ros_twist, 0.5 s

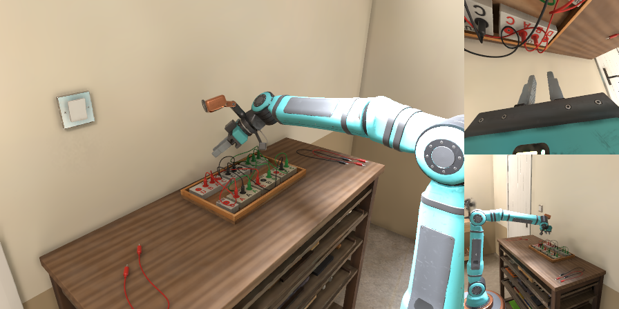R 742 174 168, 43 61 -66, -81 58 1, 24. Base. Camera -187 695 632, 77 -48 -41, -54 -84 -1

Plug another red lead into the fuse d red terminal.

twist: {linear: {x: -0.067, y: 0.157, z: 0.004}, angular: {x: -0.07, y: 0.09, z: -0.72}}
gripper: {position: 0.024}
cmd_vel: {linear: {x: 0.000, y: 0.000}, angular: {z: 0.000}}
